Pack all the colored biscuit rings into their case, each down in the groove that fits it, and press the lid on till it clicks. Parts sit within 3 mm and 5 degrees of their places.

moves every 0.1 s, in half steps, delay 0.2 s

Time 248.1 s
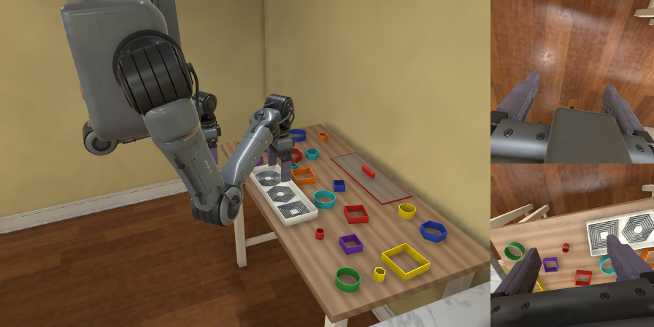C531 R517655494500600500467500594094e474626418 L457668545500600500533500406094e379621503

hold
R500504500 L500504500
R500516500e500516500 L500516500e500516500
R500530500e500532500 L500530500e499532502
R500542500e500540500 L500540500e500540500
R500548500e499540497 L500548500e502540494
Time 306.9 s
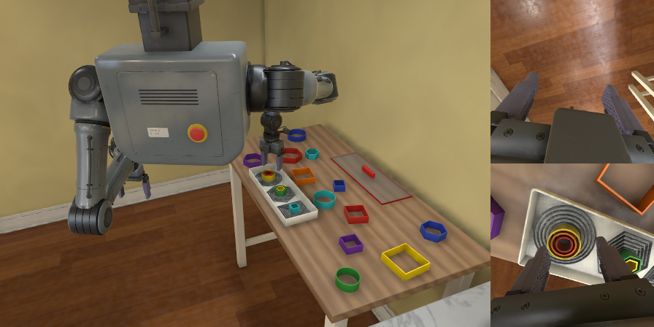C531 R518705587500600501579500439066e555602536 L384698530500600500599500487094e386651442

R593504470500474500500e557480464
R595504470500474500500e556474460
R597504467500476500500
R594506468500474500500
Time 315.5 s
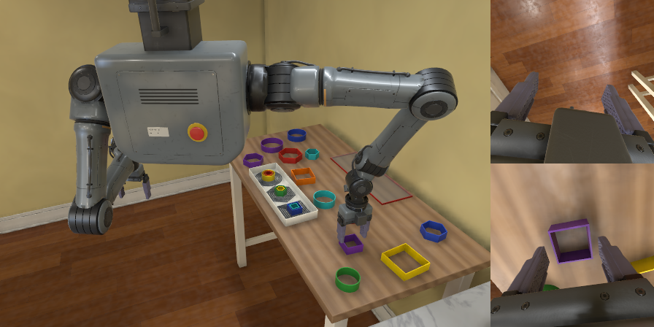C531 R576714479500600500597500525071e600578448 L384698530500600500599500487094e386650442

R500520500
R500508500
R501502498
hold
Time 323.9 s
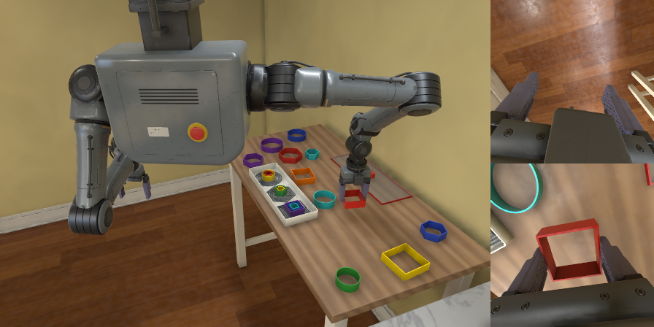C531 R583702519500600500600500507071e602584466 L384698530500600500599500487094e386650442

R395510522499482502500e485530571
R396514520499484502500e479534576
R395516522500484500500
R398518519500486500500
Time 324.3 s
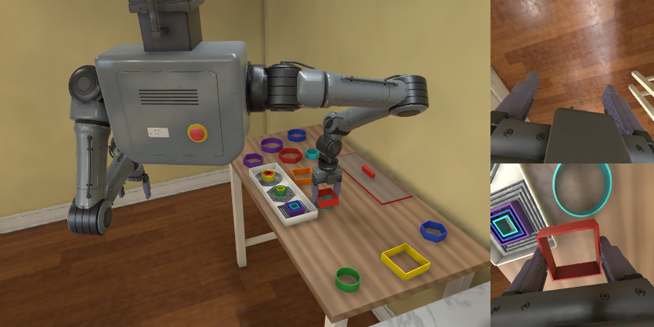C531 R559704524500600500598500521071e599590479 L384698530500600500599500487094e386651442

R420516514500488500500
R444512511500490500500
R473506504
hold
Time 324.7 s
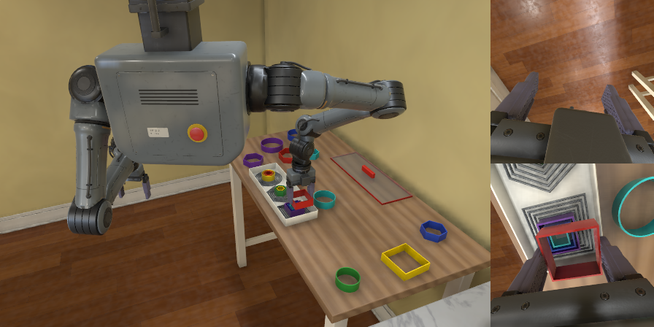C531 R538707528500600500595500531071e592599496 L384698530500600500599500487094e386651442

hold
hold
R499516502
R499534502
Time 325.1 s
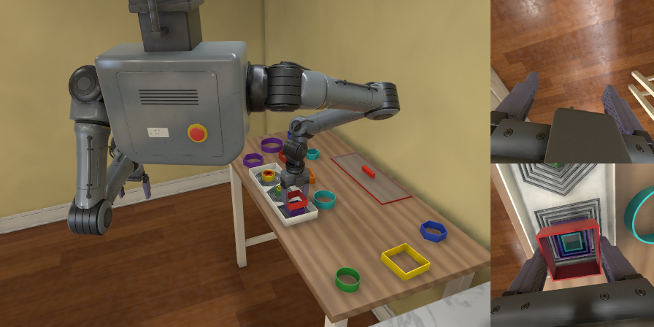C531 R534708528500600500594500533071e591601499 L384698530500600500599500487094e386651442

R500540500
R503536499
R503528499
R500520500500500500510
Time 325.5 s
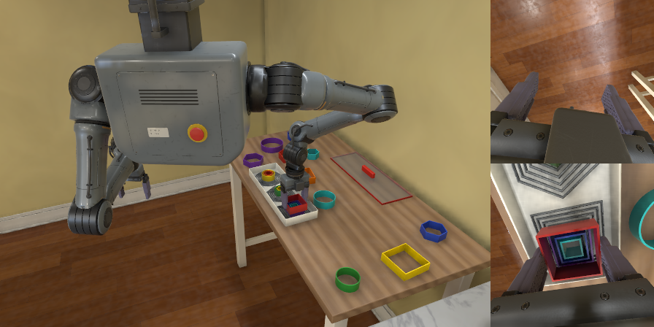C531 R534714528500600500594500533071e589604500 L384698530500600500599500487094e386651442

R500510500500500500509
hold
hold
hold
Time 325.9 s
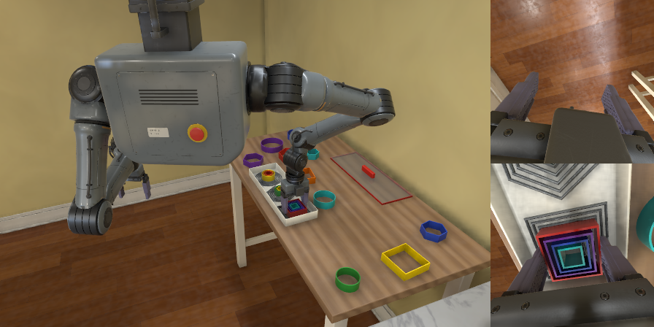C531 R534719528500600500594500533071e588606500 L384698530500600500599500487094e386651442

hold
hold
hold
R499476502
R501450498
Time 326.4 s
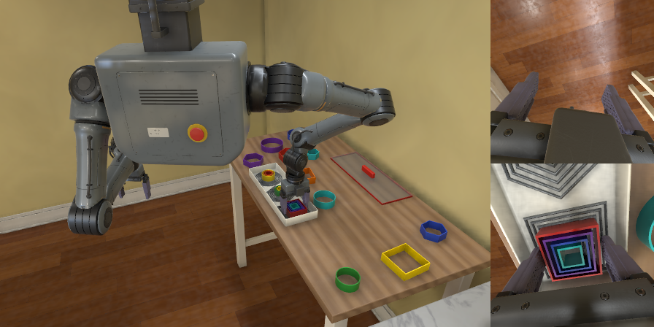C531 R534719528500600500594500533080e588606500 L384698530500600500599500487094e386651442

R509438478500504500500e523462479
R517438451500508500505
R524462426500512500500
R529492408500516500500
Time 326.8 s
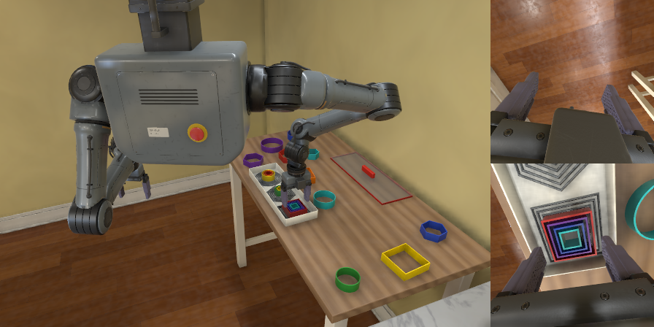C531 R535708525500600500595500531080e591601497 L384698531500600500599500487094e386651442

R532504401500516500500
R534504400500516500500
R534504400500518500500
R532504401500518500500
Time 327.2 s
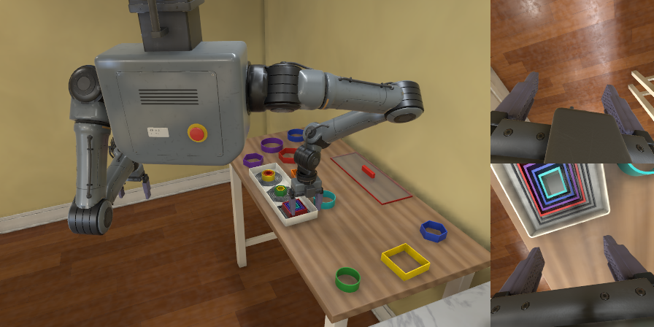C531 R542705505500600500598499520085e598595480 L384698530500600500599500487094e386651442

R531504403499516502500
R533504403499516502500
R534504402500518500500
R532504401500520500500
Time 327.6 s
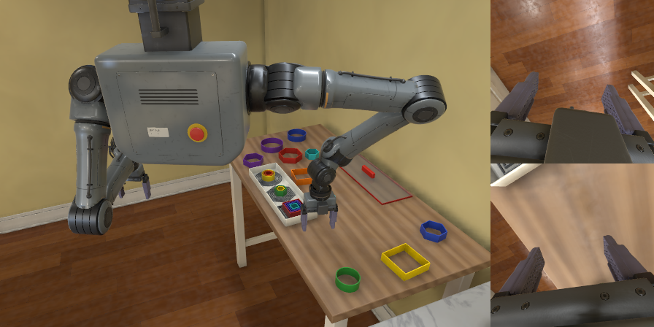C531 R550706483500600500600500507085e601585460 L384698530500600500599500487094e386651442

R531508403500518500500
R533512403500516500500
R532514405502514501500
R531516409502514501500e499492502
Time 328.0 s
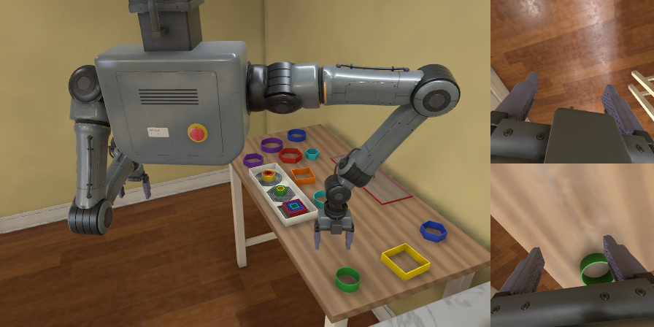C531 R557708461500600499600500493085e600575447 L384698530500600500599500487094e386651442

R524514428500512500500e502504516
R516510453500508500500
R509506478
hold
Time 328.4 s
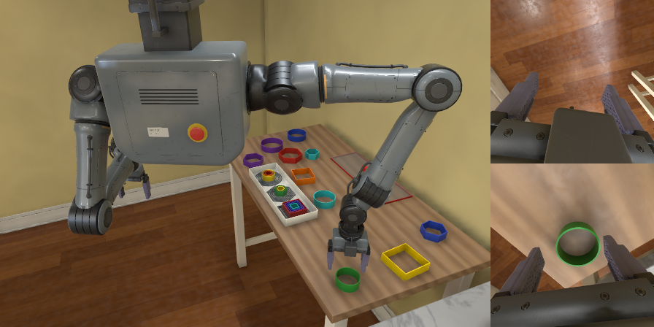C531 R563710443500600500599500483085e600573447 L384698530500600500599500487094e386651442

R500500500
hold
R500504500
R500518500
R500532500500502500500
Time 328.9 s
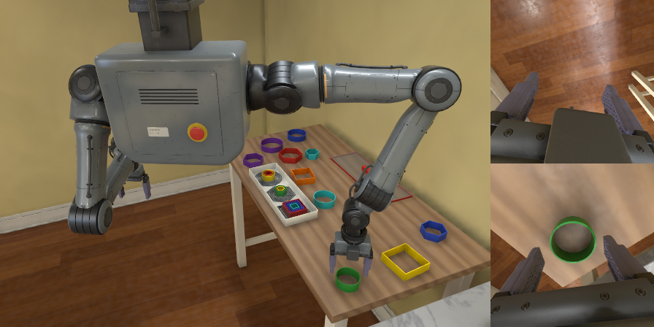C531 R564711441500600500598500482085e600574448 L384698530500600500599500487094e386651442

R499536502
R502534501500500500483
R502522501
R500508500
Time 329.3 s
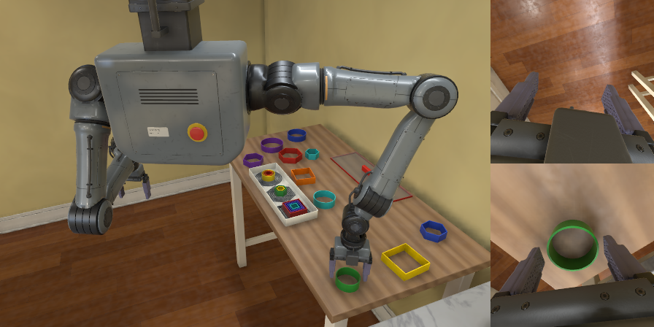C531 R564717441500600500598500481085e601580450 L384698530500600500599500487094e386651442

hold
hold
hold
hold
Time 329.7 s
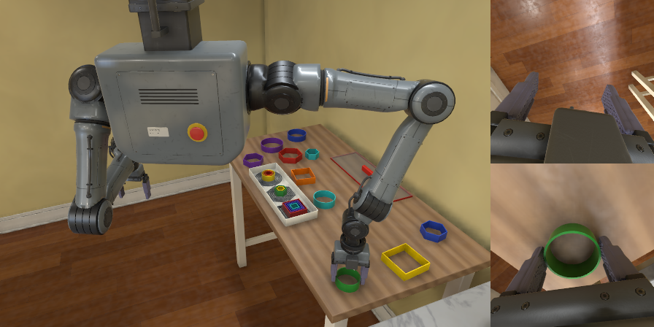C531 R564720441500600500598500482072e601583451 L384698530500600500599500487094e386651442

hold
R500476500
R499448502
R499426508
R491418522
